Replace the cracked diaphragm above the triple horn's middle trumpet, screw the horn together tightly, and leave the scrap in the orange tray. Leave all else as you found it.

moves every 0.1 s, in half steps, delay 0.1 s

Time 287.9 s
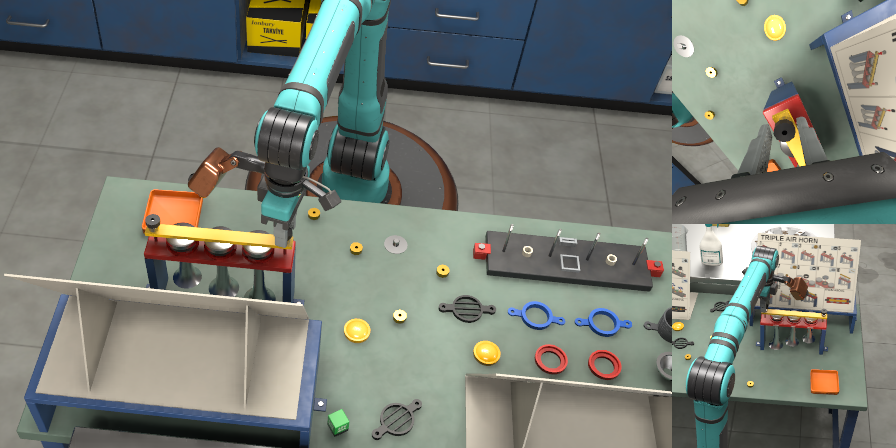C550 R495788484500600500460500408033

R502498502500642500500
R502496502500640500500
R500498502500608500500
R500498502500564500481
hold
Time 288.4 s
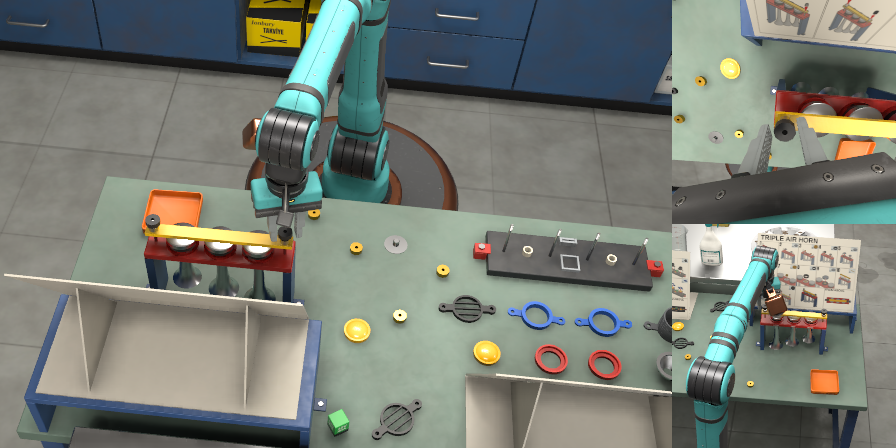C550 R495788484500600500401500484033

hold
hold
hold
hold
R502496502500454500500
R502496502500408500500
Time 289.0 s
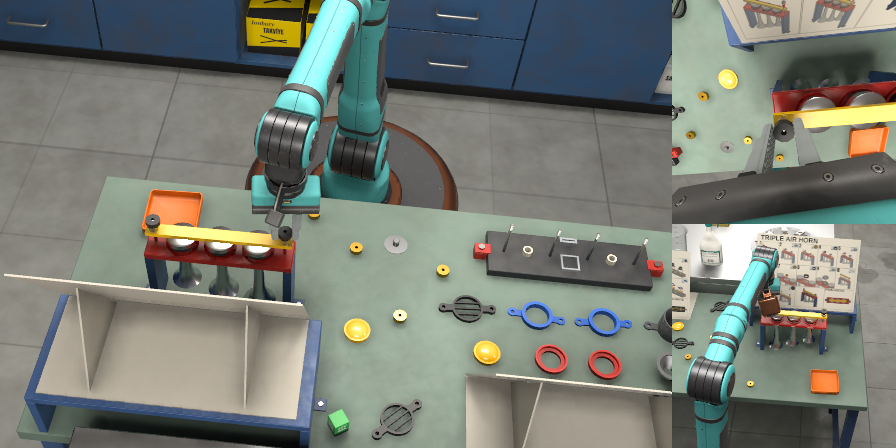C550 R495788484500600500400500494024

R502496502500368500500
R502496502500358500500
R502496502500356500500
R502496502500356500500
R502496502500356500500
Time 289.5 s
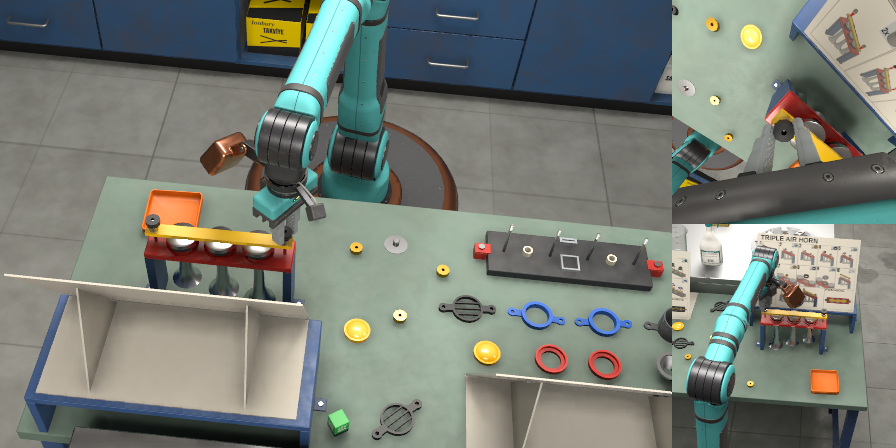C550 R495788484500600500444500417024

R502496502500358500500
R502496502500358500500
R502496502500358500500
R502496502500356500500
R502496502500356500500
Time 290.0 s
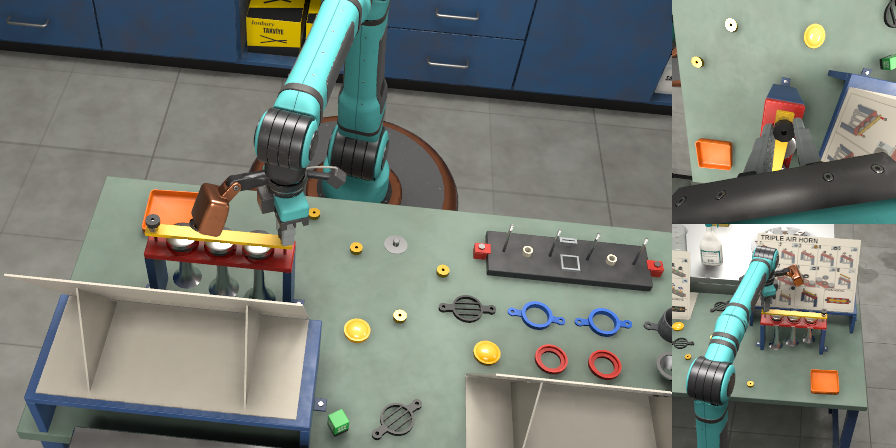C550 R495788484500600500542500409024

R502496502500356500500
R502496502500356500500
R502496502500356500500
R502496502500356500500
R502496502500356500500
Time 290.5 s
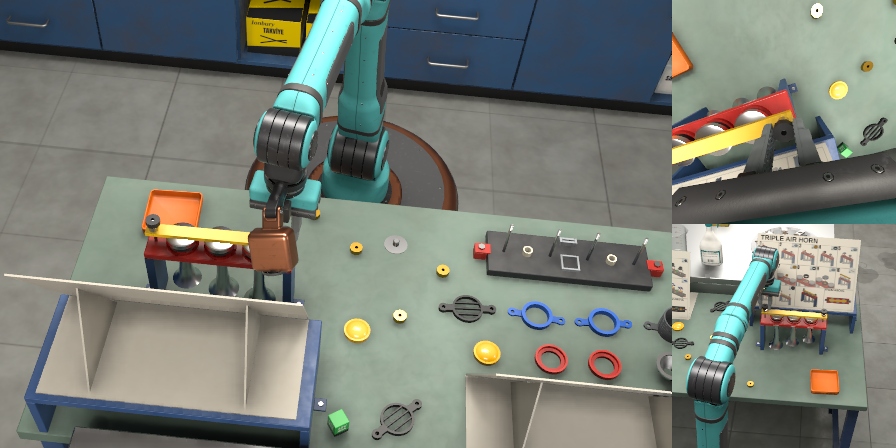C550 R495788484500600500600500491024

R502496502500356500500
R502496502500356500500
R502496502500358500500
R502496502500358500500
R502496502500366500500
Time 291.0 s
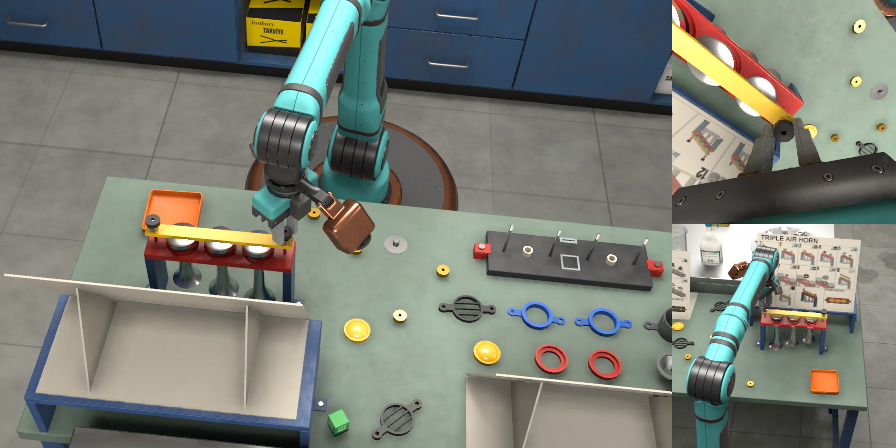C550 R495788484500600500558500581024

R502496502500382500500
R502496502500420500500
R502494502500458500500
hold
R502494502
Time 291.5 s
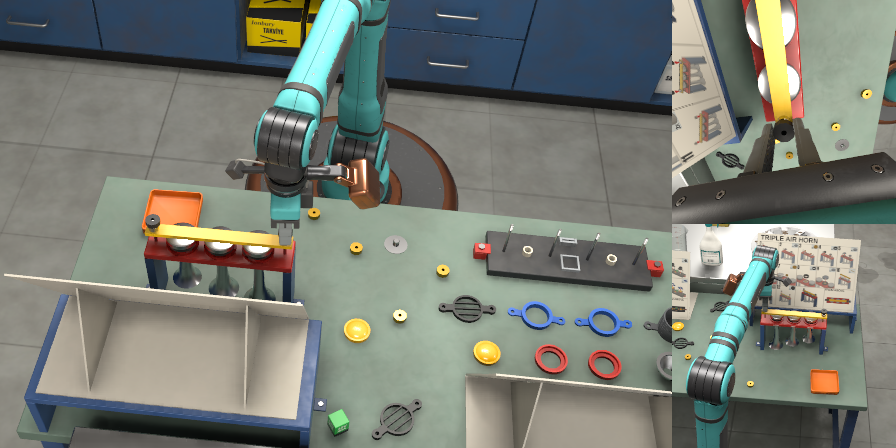C550 R495788484500600500497500600024

hold
hold
R500480502
R502464506
R513454525
R526462547500502500500
